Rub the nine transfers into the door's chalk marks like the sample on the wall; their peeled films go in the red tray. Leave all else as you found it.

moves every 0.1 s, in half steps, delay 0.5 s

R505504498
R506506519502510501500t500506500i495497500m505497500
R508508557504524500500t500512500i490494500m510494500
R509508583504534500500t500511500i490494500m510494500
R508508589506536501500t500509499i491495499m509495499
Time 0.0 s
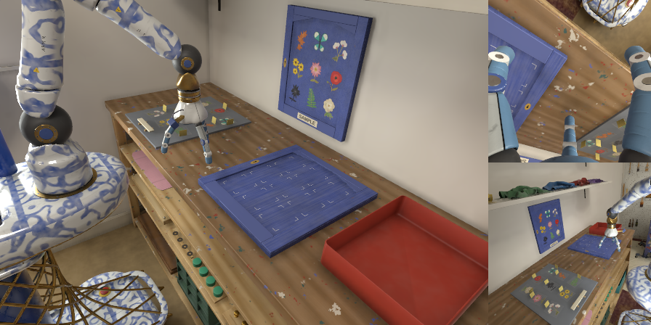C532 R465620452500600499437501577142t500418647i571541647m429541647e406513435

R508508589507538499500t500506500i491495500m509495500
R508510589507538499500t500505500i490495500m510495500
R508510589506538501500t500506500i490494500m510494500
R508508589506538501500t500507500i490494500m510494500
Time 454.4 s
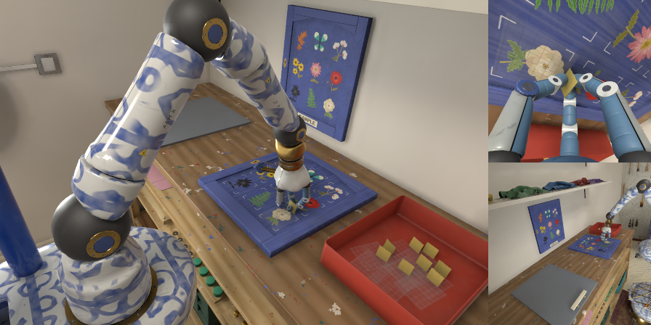C532 R537644419516598512579480558004t500488647i508505647m493504648e483527374

Rt500502500
R500488500
R500466500
R500462500
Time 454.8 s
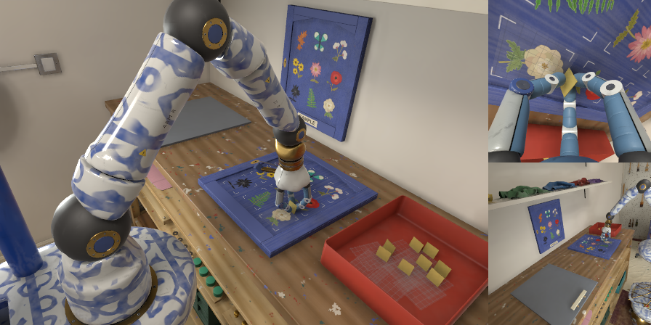C532 R537644419516598512579480558012t500484646i511507647m489506647e483527374

hold
R500498500
hold
hold
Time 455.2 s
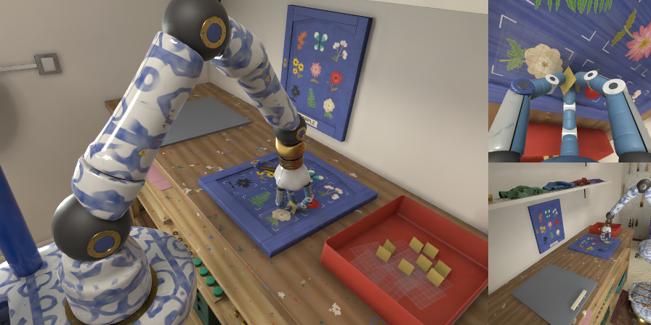C532 R537639419517598512579479558013t500486646i513507647m487507647e481525373

hold
hold
R500506500
hold
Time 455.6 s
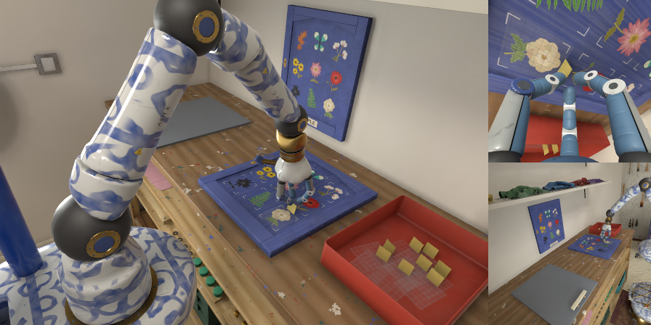C532 R537638419516598512579479558013t500486646i513507647m487507647e480524372

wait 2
R482506504492504511500t500503500i498499500m503498500
R464510508484506525500t500503499i495497498m506497498
R461518508484506525500t500511495i485491492m515491491
R470526504488504518500t500502499i497498499m504498498
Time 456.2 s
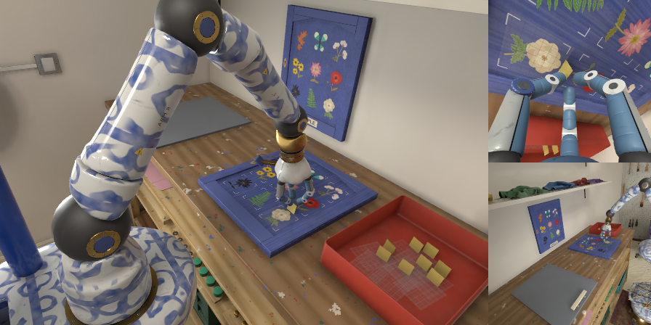C532 R537638419516598512579480558013t500486646i513507647m487507647e480525372

R485532503492504510500t500507497i492495495m509495495
R492538498t500500501i499500499m501496499
R508528486499500502500t500504498i493497496m506493496
R516518470t500505498m506493496
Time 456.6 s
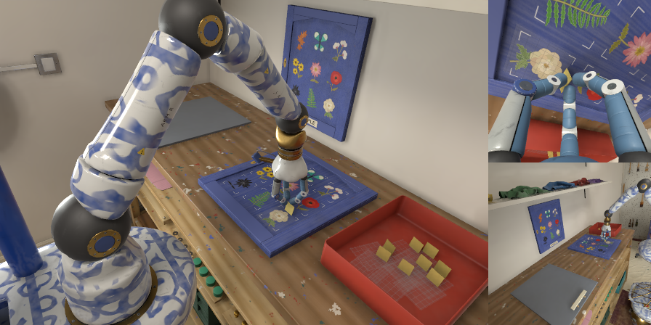C532 R532640420504600504583494556002t500490645i508504645m493504645e482527376

R526510457t500503498i494497497m505493497
R526508453t500501500i495499498m504493497
R504508468t500500501m503493498
R480508487i492502498m499494499
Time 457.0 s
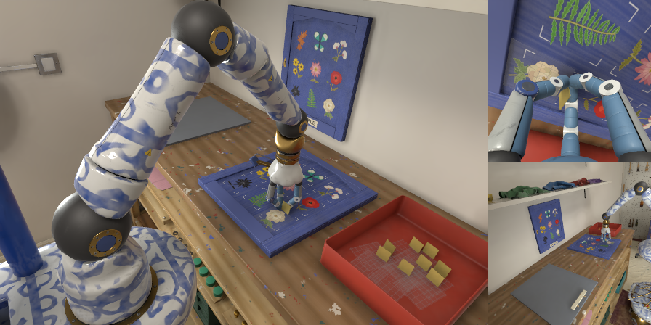C532 R530646419500600500583500555000t500492645i508503644m495507644e485531379

R465508517t500499501
R462508532i496501500m501493499
R465510517t500497502i500500501m500494499
R474510488i501500501
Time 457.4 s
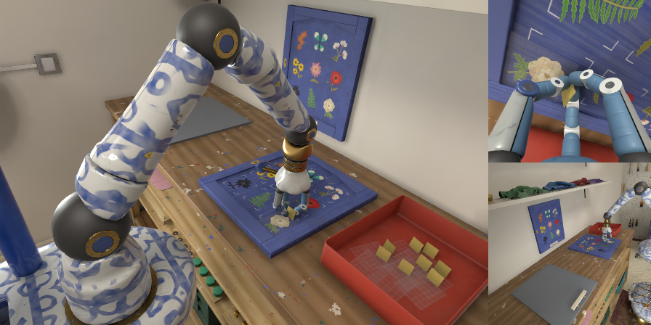C532 R534646413500600500583500555000t500494644i510501644m497507644e487530375

R495510463t500496502m500493499
R511512451i501500500m499490499
R504510459
R486510472m495490500
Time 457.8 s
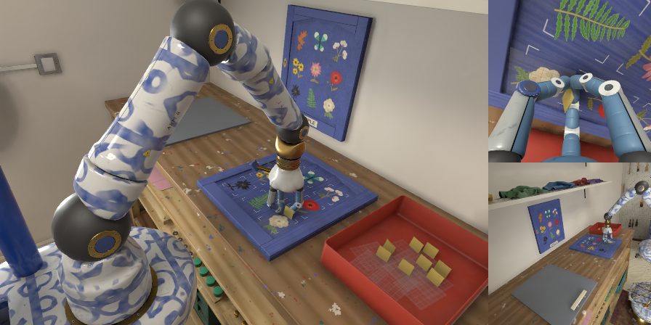C532 R528646416501600500583499555002t500494644i507504645m493511646e484529377

R470510502i500501501
R460510524
R459510521i499500500m499486499
R462514502t500501499i497498498m506484496
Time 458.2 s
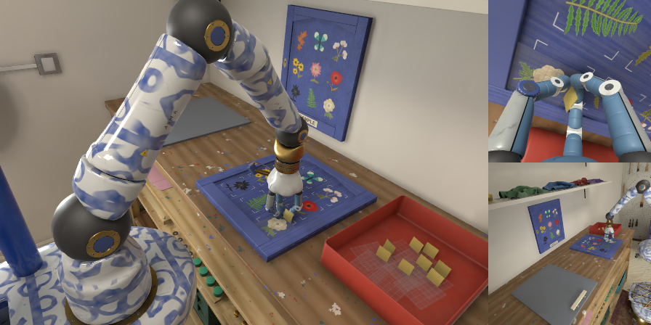C532 R529646410500600501583499556006t500493645i508504645m497516645e484527374

R486514476t500503498i495497497m511482494
R507512458t500504498i495497497m511480494
R518502455t500505498i493496496m511477493
R515492460t500505497i493496496m507478493
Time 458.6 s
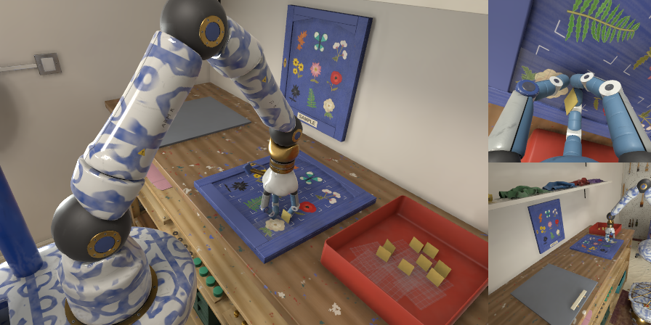C532 R524645412501600500583499555012t500491646i508505646m487519648e481526375

R510492478t500504498i495496497m503484495
R504496489t500496502i504503503m493500503
Rt500494503i505504504m490501504
Rt500494503i506505504m489501504
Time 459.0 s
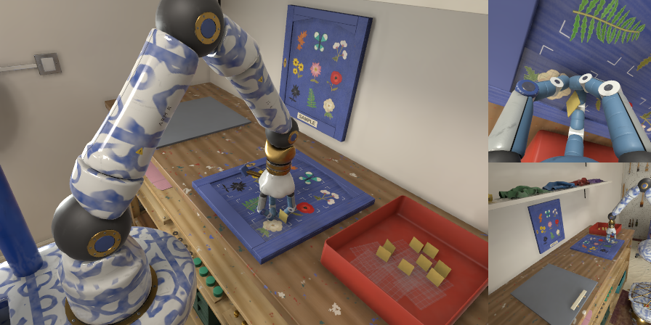C532 R524646407500600500583500556003t500493645i505503643m498515645e481525372

Rt500498501i504504502m492498502
Ri501501500m494497501
R503500504t500498500i502501500m494498501
R513486518t500492500i506503500m490502500
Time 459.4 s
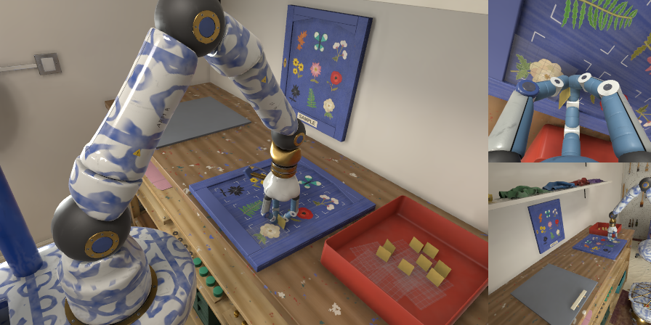C532 R525644404499600500583500555006t500489646i509505646m492509646e481524370

R526472535i506503500m492503499
R537468545m498503499
R540474547m502502499
R542486548
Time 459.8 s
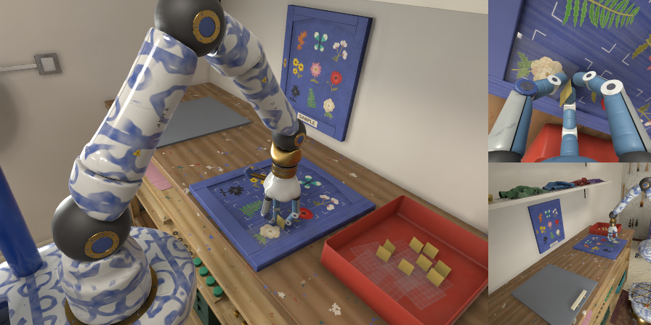C532 R526644405499600500583500555013t500487647i512507647m485506648e481524370

R540494547
R528500531
Rm501500500
hold
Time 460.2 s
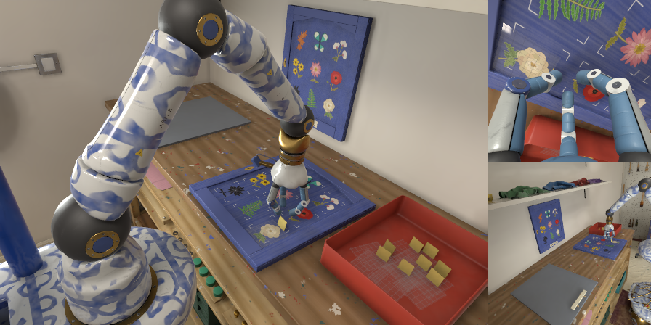C532 R532638413499600500583501555025t500480647i517510647m480510647e483526373

hold
hold
R477490508500504500500
R453480515500508500500
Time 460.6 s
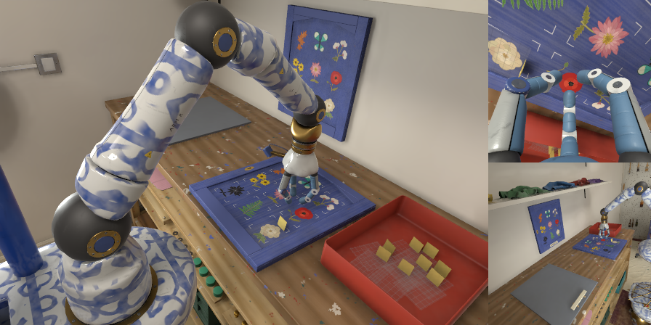C532 R538637419499600500583501555024t500480647i517510647m482510647e486530377

R433486523500510500500
R430498523500510500500
R452504517
hold
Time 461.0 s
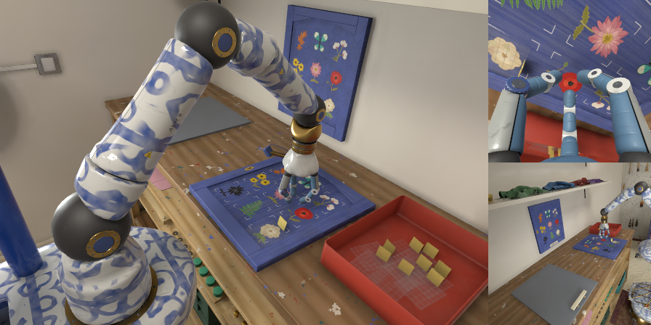C532 R537636420499600500584500554024t500480647i517510647m482510647e485529377

hold
hold
hold
B497493500
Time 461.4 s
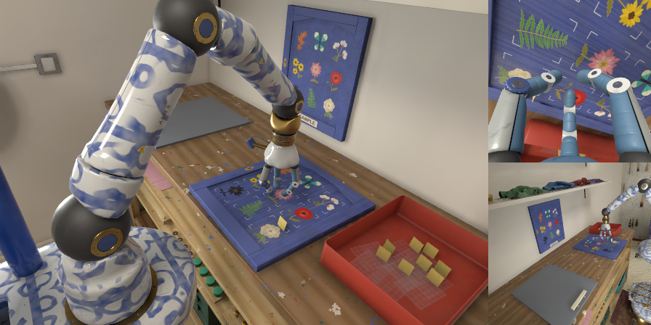C532 R524634424500600500587500549024t500480647i517510647m482510647e478525377

B493483500
B489471500
B487464500
B486462501
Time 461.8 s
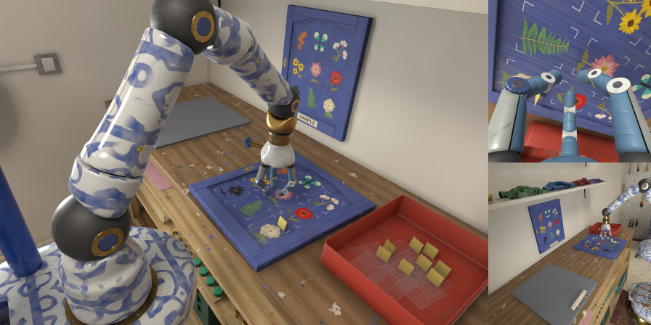C532 R524634424500600500587500549024t500480647i517510647m482510647e478525377

B487466501
B490475500
B495487500
hold
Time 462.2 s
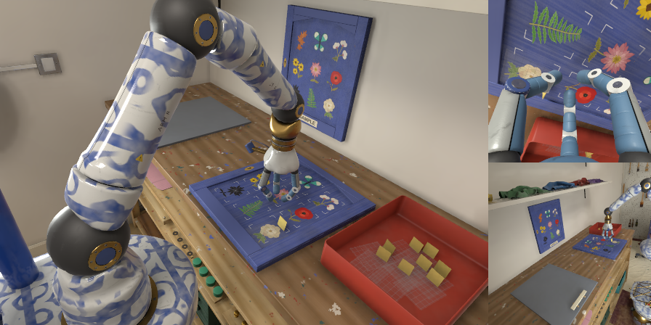C532 R528634411500600500587500549024t500480647i517510647m482510647e481525366

hold
hold
hold
hold
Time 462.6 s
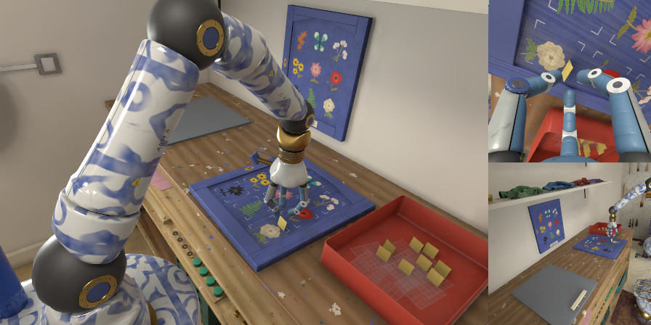C532 R528633403500600500587500549024t500480647i517510647m482510647e483525355

R503504499
hold
hold
R509526500500498500500
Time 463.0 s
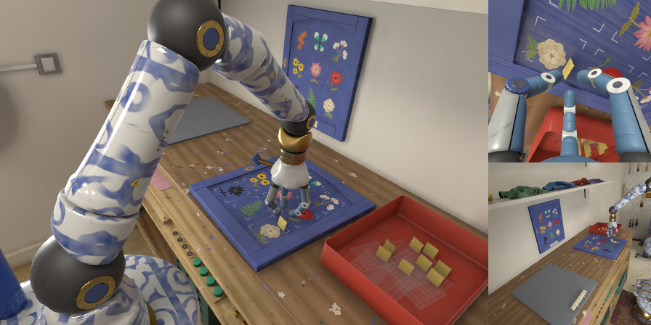C532 R529634403500600500587500549024t500480647i517510647m482510647e484526355

R514550499
R510556499500498500500
R504546497
R499526497
R501512498
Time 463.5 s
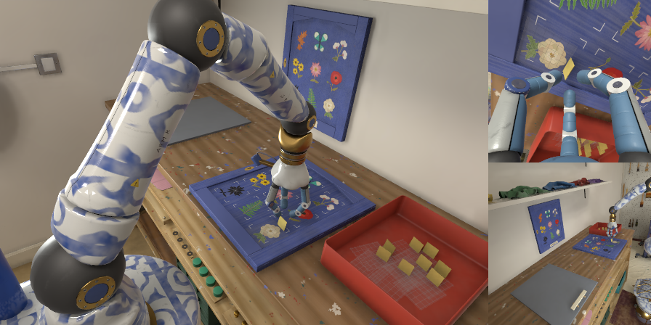C532 R530635402500600500587500550024t500480647i517510647m482510647e485526356

hold
hold
hold
hold
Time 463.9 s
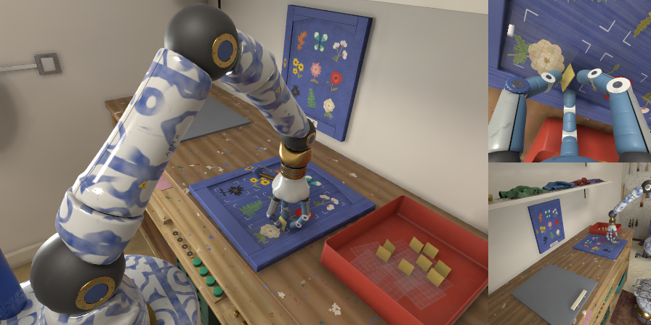C532 R530644402500600500586500551024t500480647i517510647m482510647e488530359

R506502501
hold
R504504500
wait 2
R499502497t500504500i496498500m503499500
